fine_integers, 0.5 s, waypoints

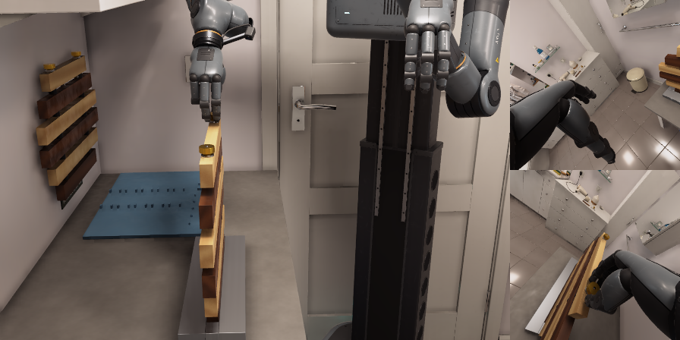R 508 -204 354, 0 0 -100, 88 48 0, 23, tips 17 26 123, 25 65 125, 6 65 124, -13 41 66. L 509 216 464, 0 0 -100, -94 -33 0, 96, tips 17 13 122, 29 -106 123, 6 -107 125, -18 -107 121. Camera 1424 490 627, -79 -51 -33, -54 84 -2
50794,-20420,35434,16036,26984,-27,2288,1650,2595,12341,2519,6549,12461,560,6517,12445,-1314,4051,6629,50861,21554,46443,-25602,18166,37,9600,1693,1268,12195,2906,-10601,12348,560,-10693,12458,-1799,-10702,12099

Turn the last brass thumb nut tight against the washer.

50873,-20421,35482,17057,26356,98,533,1756,3226,12254,2493,6093,12418,560,6418,12428,-1313,4045,6341,50855,21595,46411,-25688,18051,41,9600,1693,1268,12195,2906,-10601,12348,560,-10693,12458,-1799,-10702,12099
